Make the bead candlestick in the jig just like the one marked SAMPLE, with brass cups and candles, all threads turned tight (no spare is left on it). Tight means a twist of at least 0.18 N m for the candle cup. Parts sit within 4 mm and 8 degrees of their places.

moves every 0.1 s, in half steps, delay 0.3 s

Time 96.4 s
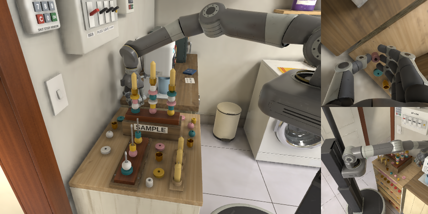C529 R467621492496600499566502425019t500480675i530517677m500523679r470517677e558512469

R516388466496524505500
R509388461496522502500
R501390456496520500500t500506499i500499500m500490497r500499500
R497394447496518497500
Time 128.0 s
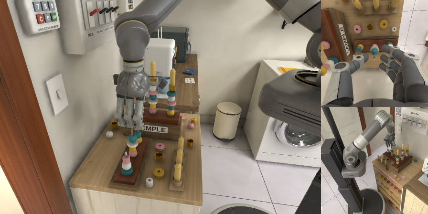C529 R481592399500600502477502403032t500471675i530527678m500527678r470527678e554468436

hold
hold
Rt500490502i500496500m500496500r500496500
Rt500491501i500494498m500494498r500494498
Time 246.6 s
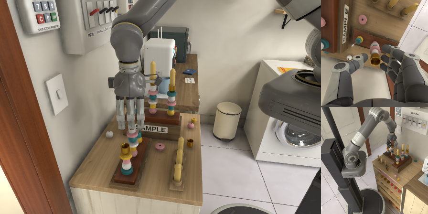C529 R477595401499600500532500405037t500469676i530528678m500529678r470528678e551464423

R500500500500440500500
R500500500500470500500
hold
R500500500
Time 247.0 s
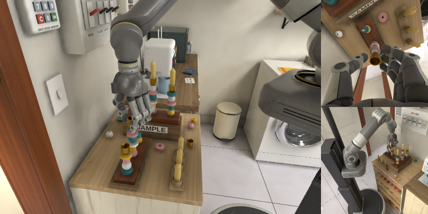C529 R477595401500600500585500448037t500469676i530528678m500529678r470528678e551467429

hold
Rt500505500i500495500m500496500r500496500
hold
Rt500505500m500496500r500496500
Rt500505500i500496500m500496500r500496500
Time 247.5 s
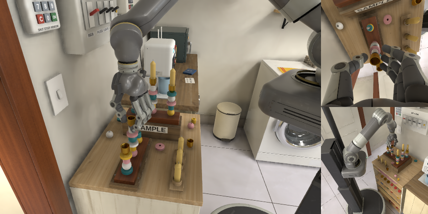C529 R476595401500600500589500455037t500469676i530528678m500529678r470528678e551467429

Rt500504500i500497500m500495500r500496500
Rt500502499i500499500m500499500r500501500
Rt500505498i500499499m500498499r500500499
Rt500508497i500498499m500496498r500498499
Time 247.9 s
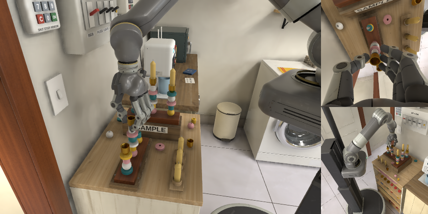C529 R477595401500600500589500455027t500475676i530522678m500525678r470523678e551467429

R500500500500512500500i500497499
R500500500500540500500t500508497i500497499m500494498r500496499
R503498501500566500500t500507498
R503498501500586500500i500498500m500493499r500498500
R503498501500600500500
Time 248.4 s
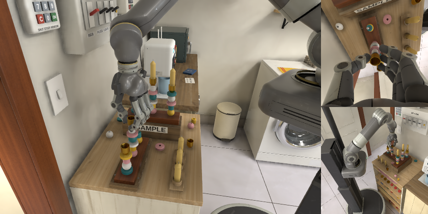C529 R476595401500600500585500448024t500478675i530520677m500525678r470521677e551467428

R503498501500602500500m500492498
R502500499500602500500t500507498i500499500r500499500
R502500499500606500500i500498500
R502498499500608500500m500492498r500499500
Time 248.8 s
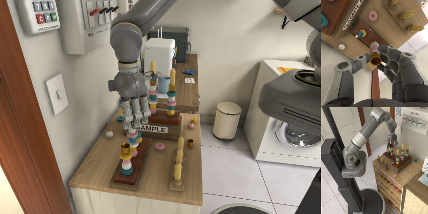C529 R477595401500600500532500405024t500478675i530518677m500525678r470519677e551464422

R504500498500608500500
R502500499500608500500m500491498r500499500
R502498499500606500500
R502500499502606499500t500506498i500501500m500492498
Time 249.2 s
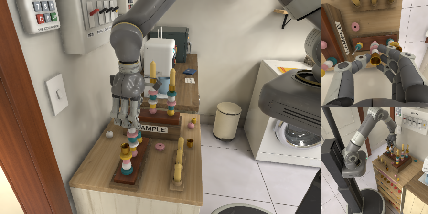C529 R477595401500600500452500412024t500478675i530516677m500525678r470518677e551461414

R501500497500608500500t500505498m500493498r500501500
R499500498500608500500t500504499
R500500500500608500500i500501500m500494498
R499500498500608500500t500504499m500493498
